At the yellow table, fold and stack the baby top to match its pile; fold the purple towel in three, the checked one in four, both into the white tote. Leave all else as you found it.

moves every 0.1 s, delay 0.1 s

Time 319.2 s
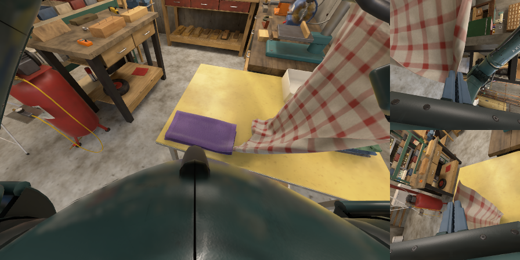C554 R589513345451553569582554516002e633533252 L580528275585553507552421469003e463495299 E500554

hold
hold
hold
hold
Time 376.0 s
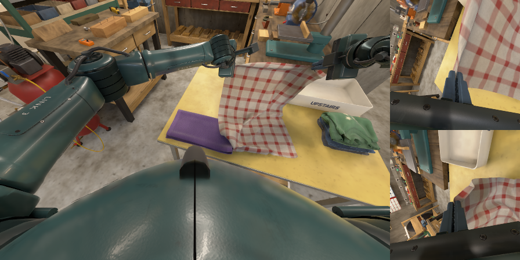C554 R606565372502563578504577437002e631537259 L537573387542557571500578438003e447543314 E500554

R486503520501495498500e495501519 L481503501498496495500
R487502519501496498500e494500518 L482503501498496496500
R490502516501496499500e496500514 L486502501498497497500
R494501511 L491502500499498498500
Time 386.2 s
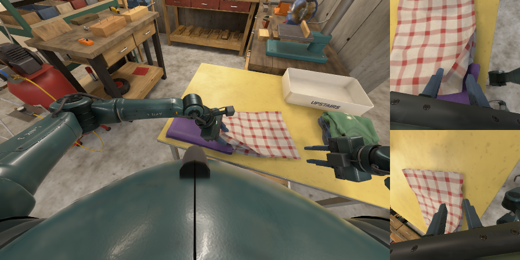C554 R596605301482585549512552415033e629525210 L531614324560580502476520405045e424564307 E500554

L506502500497500502500
L508503498493500504500
L508504496491500505500
L504503493494500503500
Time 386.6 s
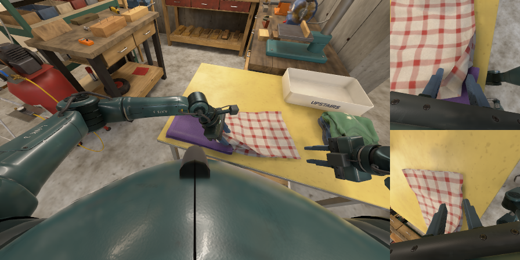C554 R596605301482585549512552415033e629525210 L534615323556583496476512404045e428564308 E500554

L499502490e499497501
L495502485
L495501483
L495502482
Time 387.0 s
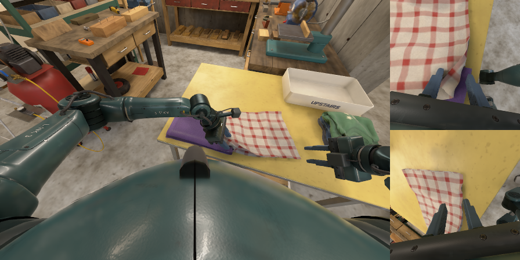C554 R596605301482585549512552415033e629525210 L533616318555583494476509403045e429563308 E500554

L495502484
L495503485
L496503485
L496502485
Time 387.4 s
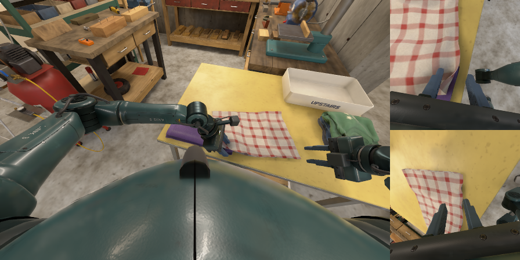C554 R596605301482585549512552415033e629525210 L531617311555583494476509403045e426564307 E500554

L495502485
L495502484
L495501484
L495500486
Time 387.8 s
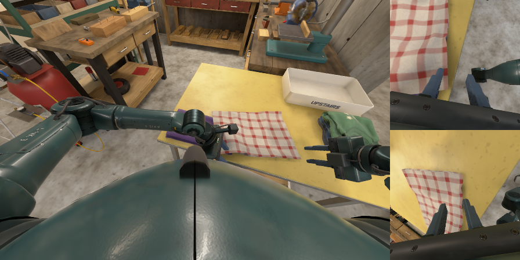C554 R596605301482585549512552415033e629525210 L529618303555583494476509403045e423566306 E500554

L496496488501500498500
L496484491503500495500
L495473493504501493500
L496473496504501494500
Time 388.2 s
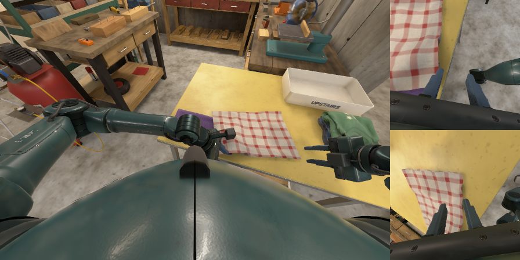C554 R596605301482585549512552415033e629525210 L527612299560580497476514404045e418565305 E500554

L497479498502500496500
L499489500501500498500
hold
L500500500
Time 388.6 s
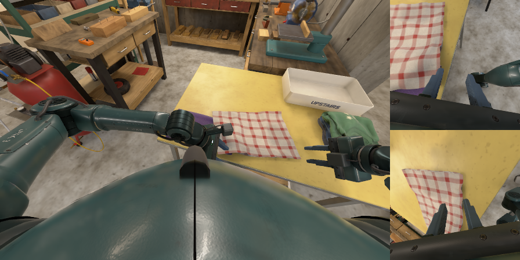C554 R596605301482585549512552415033e629525210 L526606299563578499477517404045e416564304 E500554

hold
R500500501501499500503
R501500505501497498500
R502500509500495497500
R503500517500491494500
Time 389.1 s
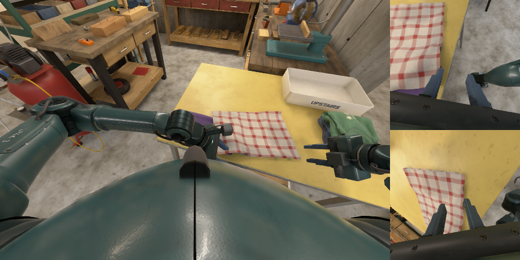C554 R596605302482585550516552416036e629526211 L526606299563578499477517404045e416564304 E500554

R503501522501488492500
R504501525501487491500
R504500526501486491503
R504500526501486491500
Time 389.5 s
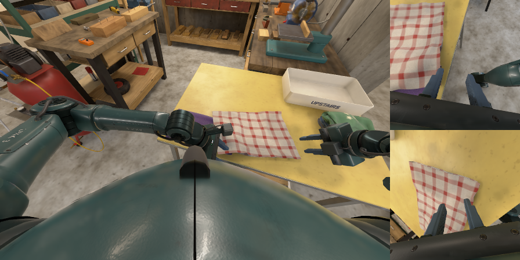C554 R597605312484587547536550421036e632529220 L526606299563578499477517404045e416564304 E500554

R504500525501487491504
R505500525501486491500
R505500525501486491500
R504500526501486491500
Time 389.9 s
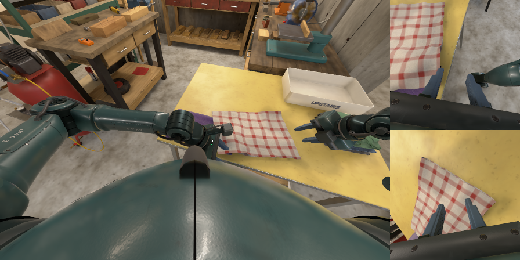C554 R599605324486588545561544434040e634534233 L526606299563578499477517404045e416564304 E500554

R504500526501486491500
R504500525501487491500
R505500525502487491504
R505500526501486490500
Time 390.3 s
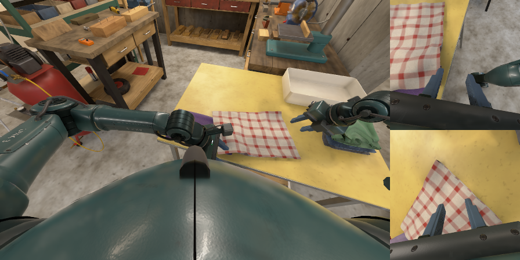C554 R601605334488589544577536447040e634537241 L526606299563578499477517404045e416564304 E500554

R504500526501486490500
R504500525501487491500
R505500525501487491500
R504500526501486491500e495504523
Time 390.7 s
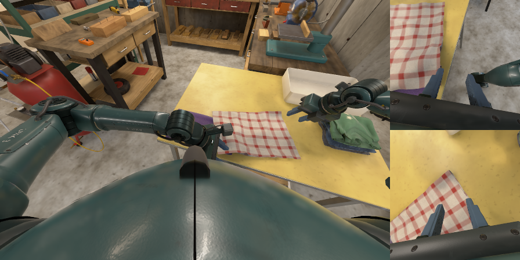C554 R603605346492590543591525466044e633541251 L526606299563578499477517404045e416564304 E500554

R504500525501486491503e494503523
R504500525501487491500e494504520 L500500500
R505501524501487492500e493504521
R504500519501490493500
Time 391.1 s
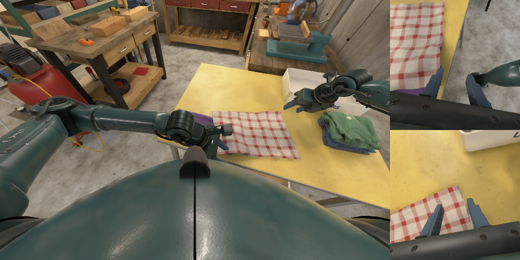C554 R604606358495590543599511488047e630544263 L526606299563578499477517404045e416564304 E500554

R502499513501493495500
R501499506
hold
hold
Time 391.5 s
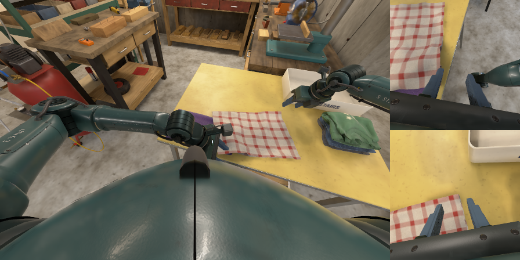C554 R605605362496590544600507495047e629544266 L526606299563578499476517404045e416564304 E500554

hold
R499501500
B500499500
R497500501 B499497500
R496500501 B499496500
R496500501 B499496499
